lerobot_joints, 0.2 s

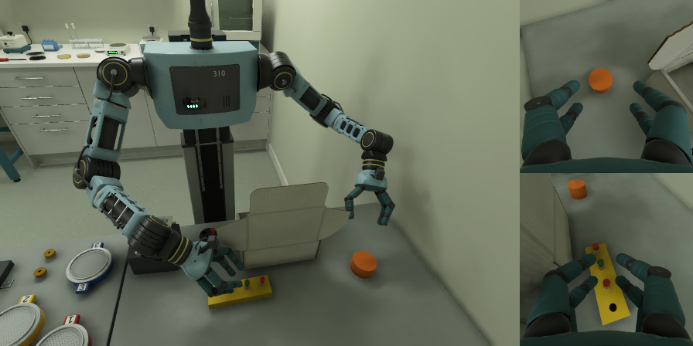R joints 32 24 -40 84 72 -56 43, 548 -12 883, 26 74 -62, 95 -33 0, 26, tips 19 -21 131, 19 21 131, -19 21 131, -19 -21 131. L joints -17 49 20 110 73 -60 60, 487 381 930, 62 -34 -70, -49 -87 -1, 71, tips 19 44 131, 19 -44 131, -19 -44 131, -19 44 131. Torso joints 730. Base. Camera 900 -66 1469, -76 24 -60, 27 96 4
{"right_j1.pos": 32.0, "right_j2.pos": 23.6, "right_j3.pos": -40.0, "right_j4.pos": 84.0, "right_j5.pos": 72.5, "right_j6.pos": -56.3, "right_j7.pos": 43.0, "right_grip.pos": 23, "right_thumb_x.pos": 18.6, "right_thumb_y.pos": -20.9, "right_thumb_z.pos": 131.2, "right_index_x.pos": 18.6, "right_index_y.pos": 21.1, "right_index_z.pos": 131.3, "right_middle_x.pos": -18.6, "right_middle_y.pos": 21.2, "right_middle_z.pos": 131.5, "right_ring_x.pos": -18.6, "right_ring_y.pos": -20.9, "right_ring_z.pos": 131.1, "left_j1.pos": -16.9, "left_j2.pos": 49.0, "left_j3.pos": 19.9, "left_j4.pos": 110.2, "left_j5.pos": 73.3, "left_j6.pos": -60.3, "left_j7.pos": 59.7, "left_grip.pos": 64, "left_thumb_x.pos": 18.6, "left_thumb_y.pos": 43.8, "left_thumb_z.pos": 130.9, "left_index_x.pos": 18.6, "left_index_y.pos": -43.5, "left_index_z.pos": 130.9, "left_middle_x.pos": -18.6, "left_middle_y.pos": -43.6, "left_middle_z.pos": 131.1, "left_ring_x.pos": -18.6, "left_ring_y.pos": 43.6, "left_ring_z.pos": 131.2, "t1.pos": 729.7, "forward.pos": 0.0, "left.pos": 0.0, "turn_left.pos": 0.0}

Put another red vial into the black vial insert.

{"right_j1.pos": 31.3, "right_j2.pos": 22.9, "right_j3.pos": -40.2, "right_j4.pos": 82.1, "right_j5.pos": 72.8, "right_j6.pos": -55.2, "right_j7.pos": 40.9, "right_grip.pos": 23, "right_thumb_x.pos": 18.6, "right_thumb_y.pos": -21.0, "right_thumb_z.pos": 131.2, "right_index_x.pos": 18.6, "right_index_y.pos": 21.2, "right_index_z.pos": 131.2, "right_middle_x.pos": -18.6, "right_middle_y.pos": 21.2, "right_middle_z.pos": 131.4, "right_ring_x.pos": -18.6, "right_ring_y.pos": -20.6, "right_ring_z.pos": 131.2, "left_j1.pos": -16.9, "left_j2.pos": 49.0, "left_j3.pos": 19.9, "left_j4.pos": 110.2, "left_j5.pos": 73.3, "left_j6.pos": -60.3, "left_j7.pos": 59.7, "left_grip.pos": 64, "left_thumb_x.pos": 18.6, "left_thumb_y.pos": 43.7, "left_thumb_z.pos": 130.7, "left_index_x.pos": 18.6, "left_index_y.pos": -44.5, "left_index_z.pos": 130.9, "left_middle_x.pos": -18.6, "left_middle_y.pos": -43.3, "left_middle_z.pos": 131.0, "left_ring_x.pos": -18.6, "left_ring_y.pos": 43.7, "left_ring_z.pos": 131.1, "t1.pos": 729.7, "forward.pos": 0.0, "left.pos": 0.0, "turn_left.pos": 0.0}
